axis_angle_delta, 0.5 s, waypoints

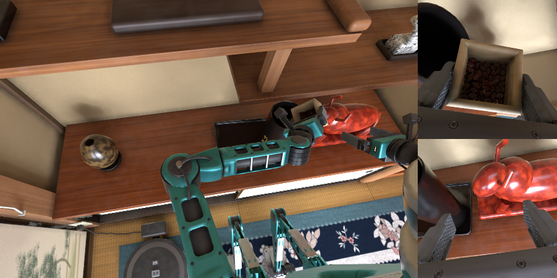R 434 -307 335, 73 2 -68, 3 -100 0, 94. L 507 -136 367, 67 -60 -43, -9 -65 76, 86. Camera 197 253 944, 43 -9 -90, -16 -99 2

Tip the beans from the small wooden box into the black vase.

right position: 0.0 0.0 -0.1
left position: 3.9 -2.9 -0.2; rotation: -0.90 0.06 -0.44 9.5; gripper: 7.6
